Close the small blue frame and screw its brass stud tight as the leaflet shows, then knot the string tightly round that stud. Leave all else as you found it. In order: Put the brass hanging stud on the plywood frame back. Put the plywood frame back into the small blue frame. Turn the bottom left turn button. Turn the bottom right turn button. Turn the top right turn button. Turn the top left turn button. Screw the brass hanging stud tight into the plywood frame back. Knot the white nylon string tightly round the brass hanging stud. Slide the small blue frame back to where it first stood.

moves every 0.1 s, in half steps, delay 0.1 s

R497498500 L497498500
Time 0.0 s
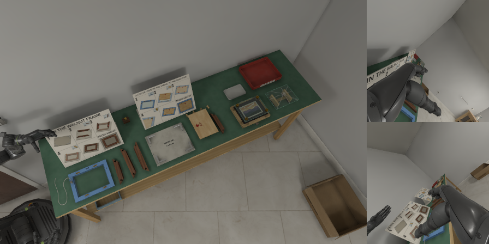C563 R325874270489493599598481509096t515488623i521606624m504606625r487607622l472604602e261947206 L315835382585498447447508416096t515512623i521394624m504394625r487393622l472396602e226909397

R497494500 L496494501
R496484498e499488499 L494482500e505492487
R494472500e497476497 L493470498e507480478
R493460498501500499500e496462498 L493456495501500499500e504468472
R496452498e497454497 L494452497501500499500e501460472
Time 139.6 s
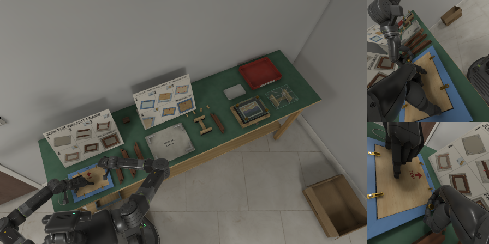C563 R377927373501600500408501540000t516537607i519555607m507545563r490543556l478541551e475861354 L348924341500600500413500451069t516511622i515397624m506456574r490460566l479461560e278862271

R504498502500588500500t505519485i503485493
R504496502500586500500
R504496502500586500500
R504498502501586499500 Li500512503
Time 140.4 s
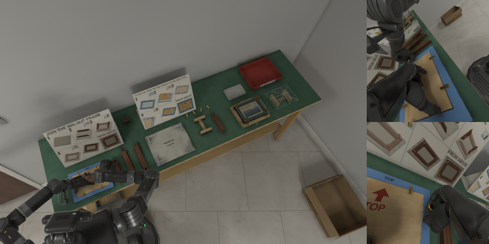C563 R377927373499600500497500600000t517536607i519554607m507545563r490543556l478541551e459882345 L348924341500600500413500451069t516511622i516397625m506456574r490460566l479461560e278862271

R503496500499524499500
hold
Li499512502
hold
Rt505522482i503485493
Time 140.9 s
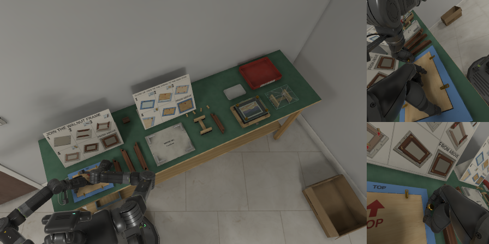C563 R378927373500600500514500599000t516536607i519554607m507545563r490543556l478541551e453884343 L348924341500600500413500451069t516511622i516397625m506456574r490460566l479461560e278862271

hold
Li499512503
R500500500500500500500
hold
Li499512502
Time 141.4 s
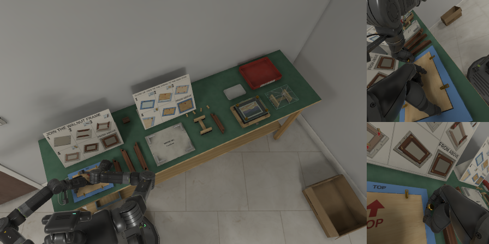C563 R377927373500600501514499599000t517536607i519554607m507545563r490543556l478541551e453884343 L348924340500600500413500451069t516511622i516397625m506456574r490460566l479461560e278862271

hold
R499500501500500500500 Li499512502
hold
Ri503486494
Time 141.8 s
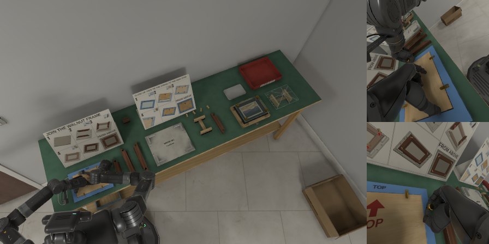C563 R377927373500600502513498599000t517537607i519554607m507545563r490543556l478541551e453884343 L348924340500600500413500451069t516511622i515397624m506456574r490460566l479461560e278862271

Li499512503
Rt505522483
Rt502511493i501493498
Rt500499500i500499500
Ri500501500
Rt500499499i500502500
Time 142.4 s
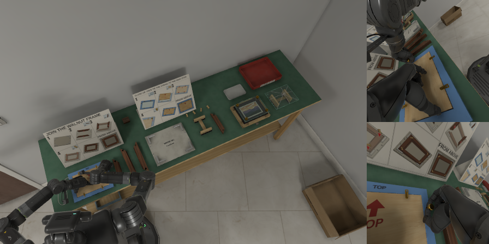C563 R377927373500600502513498599000t516535607i519554607m507545563r490543556l478541551e453884343 L348924340500600500413500451069t516511622i515397625m506456574r490460566l479461560e278862271

Rt500499499i499503501
Rt500497499i499504501
R501498501t501493499i499511501m500499505r500498503l500499503
Ri498512501m500498507r500498506
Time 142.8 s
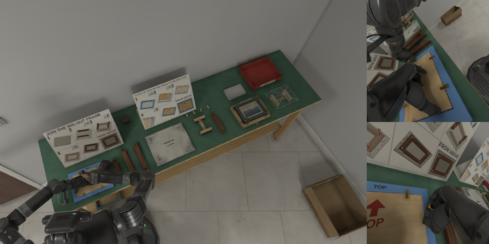C563 R377927373500600501513499599004t516532607i519556607m507545563r490543556l478541551e453884343 L348924340500600500413500451069t515511622i515397624m506456574r490460566l479461560e278862271

Rt501498500i499509500m500498507r500498506l501497504
Ri500501500m500500506r500500502l501499504
R499500501497474500500i500498500m500500502r500500502l501500504
R500500503496430498500t500501500m500500503r500500502
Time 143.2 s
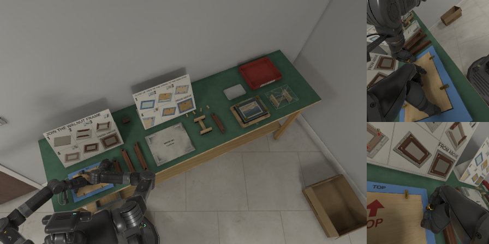C563 R378926373500600501513499599011t517528606i517567607m507543571r490540562l479539557e454884344 L348924340500600500413500451069t515511622i515397624m506456574r490460566l479461560e278862271

R501500504496396498500m499501504r500499503l500500502
R500500503497382500500r500500502e595432530
R497500503499382501500m500501504r500500502
R496502501499384501500m500501504
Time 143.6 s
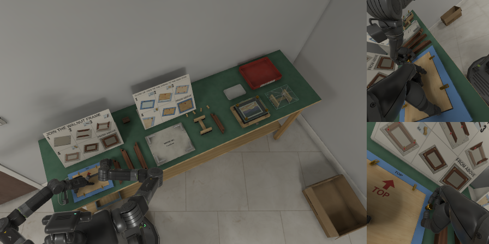C563 R378926374501600500457501590010t517529606i517565608m506543573r490540565l479539559e467876347 L348924340500600500413500451069t515511622i515397624m506456574r490460566l479461560e278862271

R494502500499392501500e535422538 Li500511502
R496502498499406501500
R496502498499414501500
R496504498499420501500
